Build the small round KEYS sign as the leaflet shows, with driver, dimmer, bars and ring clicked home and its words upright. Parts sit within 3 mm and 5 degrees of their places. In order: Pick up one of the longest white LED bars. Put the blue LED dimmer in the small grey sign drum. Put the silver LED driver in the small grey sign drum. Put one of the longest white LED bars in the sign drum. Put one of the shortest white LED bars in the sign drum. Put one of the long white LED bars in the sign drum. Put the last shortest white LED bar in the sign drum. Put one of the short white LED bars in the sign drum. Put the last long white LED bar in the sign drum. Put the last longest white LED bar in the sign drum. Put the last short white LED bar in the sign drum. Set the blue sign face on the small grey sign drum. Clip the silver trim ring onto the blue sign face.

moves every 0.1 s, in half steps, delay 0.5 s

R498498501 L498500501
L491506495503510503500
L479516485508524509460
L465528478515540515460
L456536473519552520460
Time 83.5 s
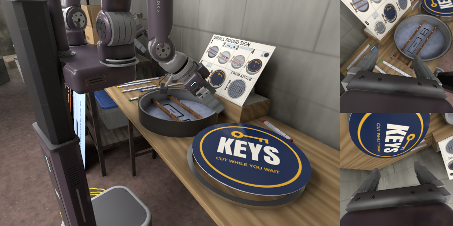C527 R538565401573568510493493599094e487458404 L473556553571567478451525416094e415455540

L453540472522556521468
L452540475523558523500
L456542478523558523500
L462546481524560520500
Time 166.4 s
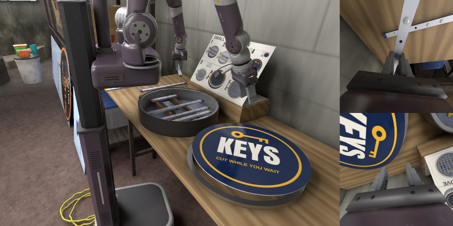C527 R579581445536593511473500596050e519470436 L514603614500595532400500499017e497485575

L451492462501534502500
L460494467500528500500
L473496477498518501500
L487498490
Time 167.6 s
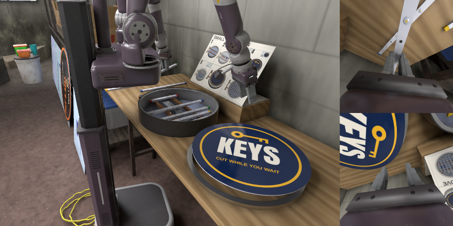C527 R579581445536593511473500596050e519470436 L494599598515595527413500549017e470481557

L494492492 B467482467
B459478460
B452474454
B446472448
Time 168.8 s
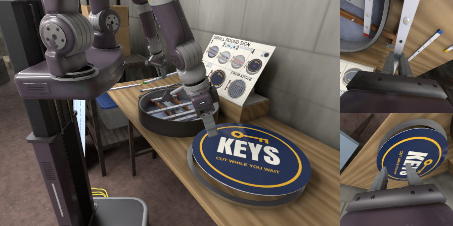C527 R529581382538593500501499600050e474470394 L489599553522595522430500571017e456481522

B468483468
B477487477
B486492486
hold
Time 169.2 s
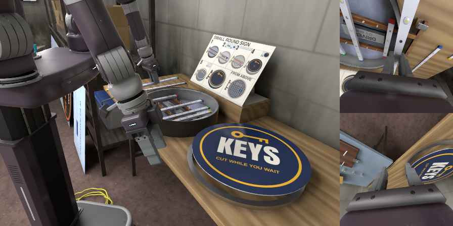C527 R492581353538592494517499599050e439470373 L480599528526595518442500582017e443481503

hold
hold
hold
hold
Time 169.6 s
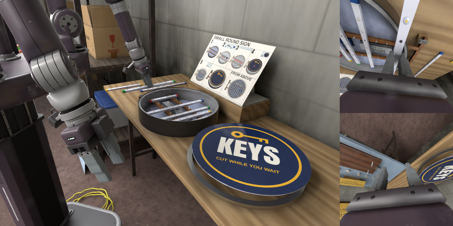C527 R470581340537592491525499597050e417470363 L474598515528595516449500586017e433481492

hold
hold
hold
hold
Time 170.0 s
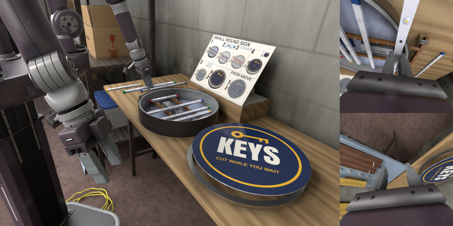C527 R471581340537593491525500597050e415470362 L475599515527595516450500586017e433481491

L522502484
L546504465
L566508450
L573512447
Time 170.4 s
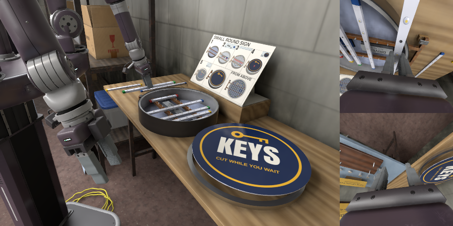C527 R470581339537592491525499597050e415470362 L474599515527595516450500586017e433481491

L558524458498502501500
L537530474
L515518489
L503504497
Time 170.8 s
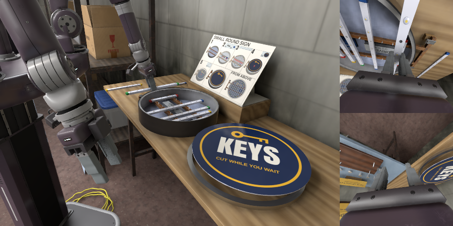C527 R470581340537592491525500597050e415470362 L481600511527595516449500586017e438481490

hold
hold
hold
hold
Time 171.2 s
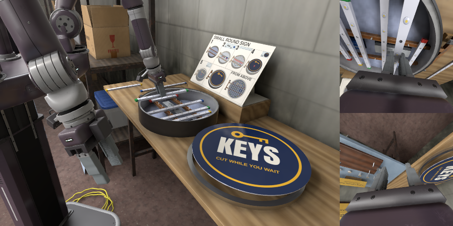C527 R471582339537593491525500597050e415470363 L492605503526595515450500587017e451485487

hold
hold
hold
hold
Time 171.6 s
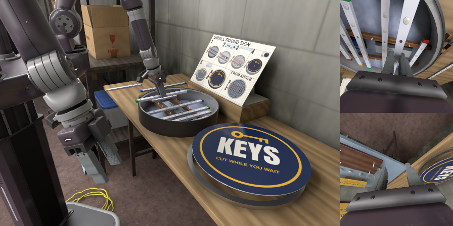C527 R470581340537592491525500597050e415470363 L492606503526595515450500587017e451486487

L497498499
L497498497
hold
hold
hold
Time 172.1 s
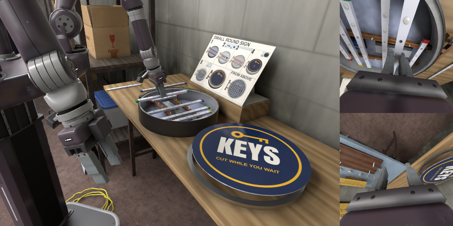C527 R470581340537592491525500597050e415470363 L492606503526595515450500587017e451486487

L518502512
L538506523502500499500
L547512528
L547514528
L529522518
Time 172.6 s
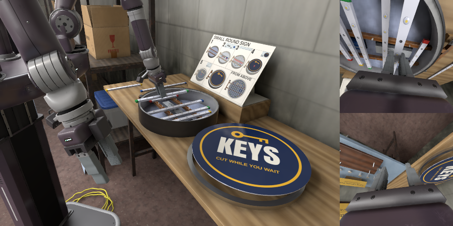C527 R470581340537592491525500597050e415470363 L492606503526595515450500587017e451486487

L512530508
L501532502
L500528500
L497524499
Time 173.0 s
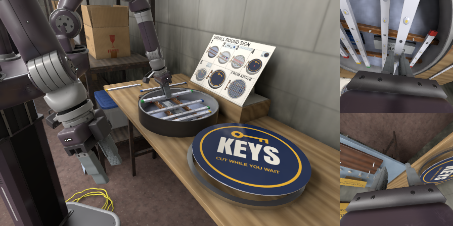C527 R471581340537592491525500597050e415470362 L499608507526595516450499587017e457488490

L497520499
L498518501
L498518501
L499520498
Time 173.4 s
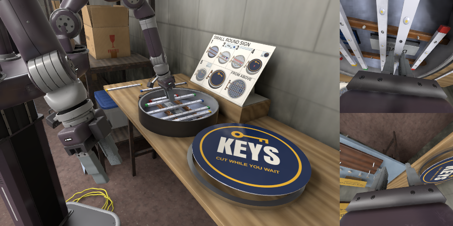C527 R470581340537592491525500597050e415470363 L503614509526595516450499587017e461495492

L498520496
L498520496
hold
hold
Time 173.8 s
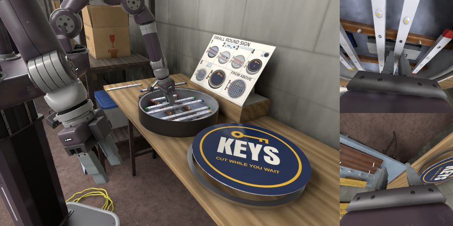C527 R470581340537592491525500597050e415470363 L503619509526595516450499587017e461500492

hold
L497508499500500500500
L498500501500500500510
L498498501
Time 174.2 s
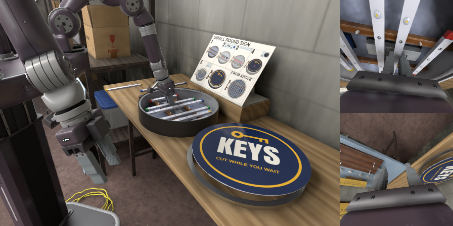C527 R470581339537592491525499597050e415470362 L503620509527595516450499587017e462502492

L500496500
hold
L496490500
L498466501
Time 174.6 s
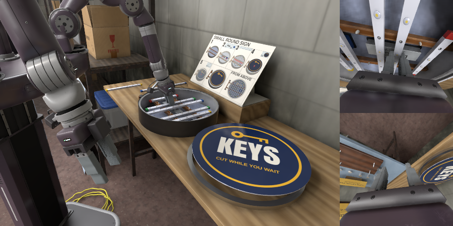C527 R470581340537592491525500597050e415470362 L503620509527595516450499587017e461502492

L498438505
L491428530501500497500
L481434558501500497513
L475460584501500497500
